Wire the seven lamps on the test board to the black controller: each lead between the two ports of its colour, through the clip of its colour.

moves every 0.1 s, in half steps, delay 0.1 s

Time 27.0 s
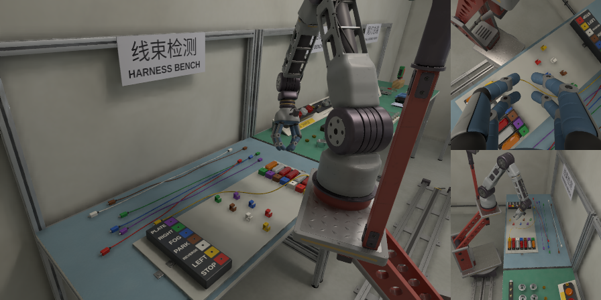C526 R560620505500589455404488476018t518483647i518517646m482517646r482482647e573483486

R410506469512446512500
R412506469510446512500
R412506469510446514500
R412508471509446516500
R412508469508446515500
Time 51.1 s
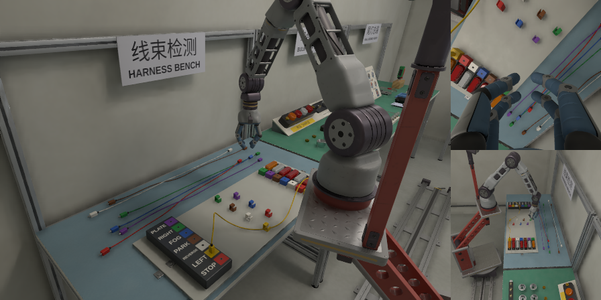C526 R529628531500600493400500506018t518483647i518517647m482517647r482483647e555489487

R543556619511550498500
R541564617509546497500
R539570616507542497500
R538574612505538497500
R535574603505534497500
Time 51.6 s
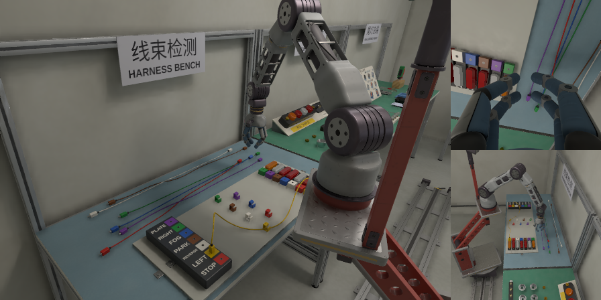C526 R539643562500600501412500548018t518483647i518517647m482517647r482483647e559506507

R531570592504530499500
R524562571502524498500
R516554549502516498500
R509548528502510500500
R505546517502506500500
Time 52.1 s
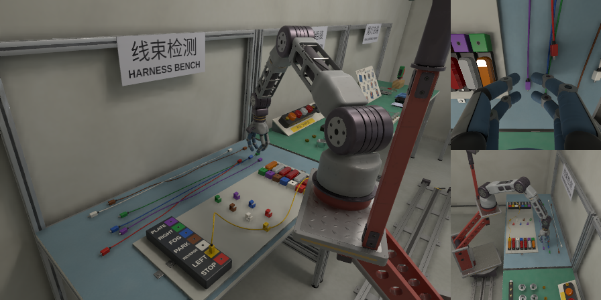C526 R547660583502600502427501568018t518483647i518517647m482517647r482483647e562527521

R503542509
R499534504
R500520500
hold
hold
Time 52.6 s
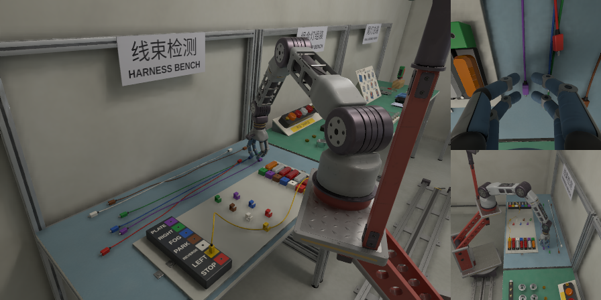C526 R548669586502600502429500570018t518483647i518517647m482517647r482483647e562536524

hold
R500510500
R500522500
R500528500
R502524500
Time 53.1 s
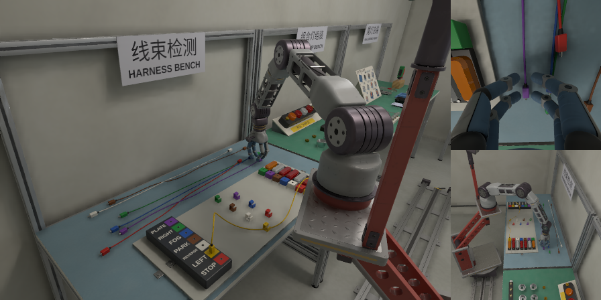C526 R548672586502600502428500570018t518483647i518517647m482517647r482483647e562537525

R502524500
R500520500t500502500i500498500m500498500r500502500
R498514500t500505500i500495500m500494500r500506500
R500510500t500505500i500495500
Rt500505500i500495500m500494500r500506500
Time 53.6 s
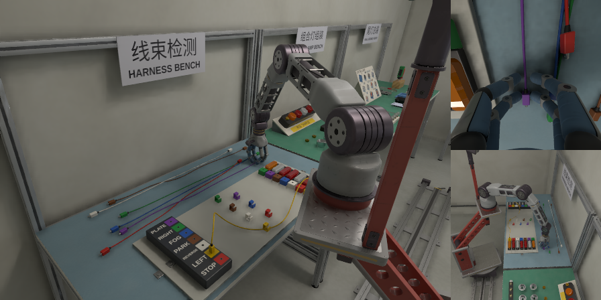C526 R548677586502600503428500570012t518486647i518514647m482514647r482486647e562542526

Rt500505500i500495500m500499499r500501499
Rt500505500i500495500
Rt500505500i500495500
Rt500505500i500495500
Rt500506500i500495500
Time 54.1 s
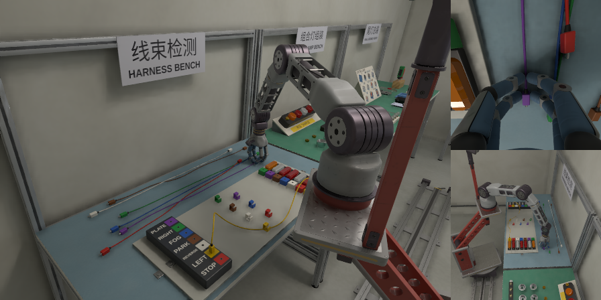C526 R548676586502600502428500570000t518492647i518509647m482514647r482486647e562542526

Rt500506500i500494500m500499500
Rt500507499i500493499
Ri500492499
Rt500521488i500472483m500474487r500526487
Rt500536474i500453461m500454467r500546468
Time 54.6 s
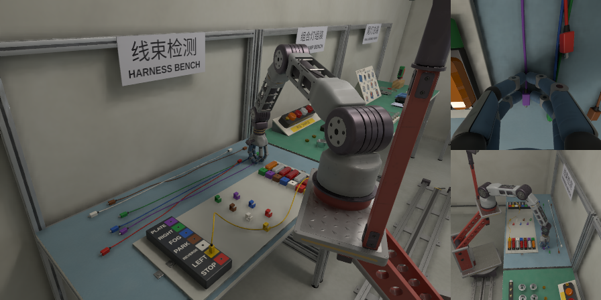C526 R548676586502600502428500570000t518494649i518507649m482514647r482486647e562542526

Rt500545459i500445438m500445447r500554447
Rt500542461i500447441r500553448
Rt500542462m500447448r500553449
Ri500447442
hold
R500490498498500502500
R502470498495500505500
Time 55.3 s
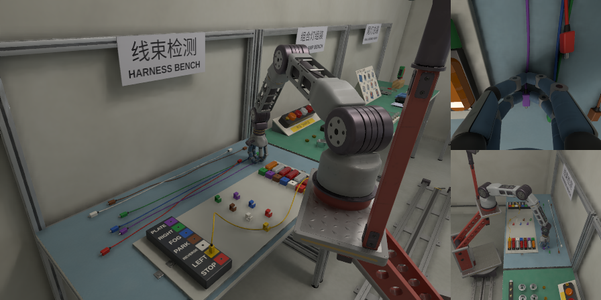C526 R548677586502600502428500570000t519497646i518505647m482511646r482489645e562542526

R507442497488500512500m500447449
R512420490481500519500
R519406483471500526500
R523400473464500532500
R530408467461500538500
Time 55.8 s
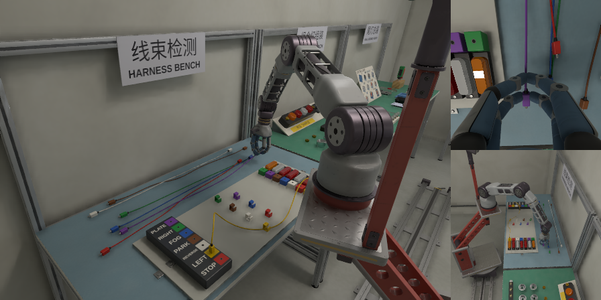C526 R550661583490599489428500570000t519497646i518506647m482511646r482489645e569533525

R533422461461498540500
R536440455459498540500
R539454452459500540500
R543466448459500540500
R544476445459500540500
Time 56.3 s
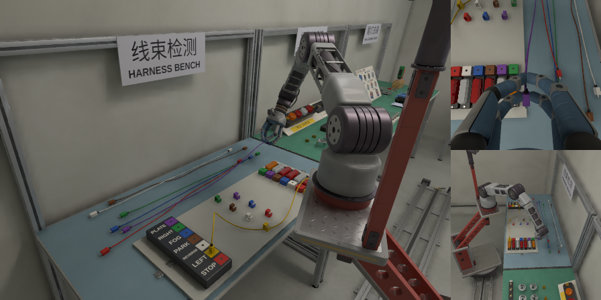C526 R557642572459581458428500569000t519497646i518506647m482511646r482489645e585532526

R538490444459498538500
R532502443459498538500
R517522446459500538500
R504542450459500538500
R489560456464500534500t500540464i500448444m500448450r500552451
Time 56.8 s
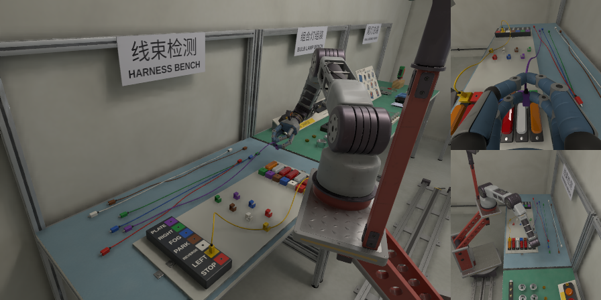C526 R566640557438544435427500569000t519497646i518506647m482511646r482489645e598547530

R480568464471500530500t500536471i500452454m500451460r500548461
R478560474478500521500t500535472i500453457m500453462r500547463
R481548481483500515500t500541463i500447442m500447448r500553449
R488534486488500512500
R490530490490500509500
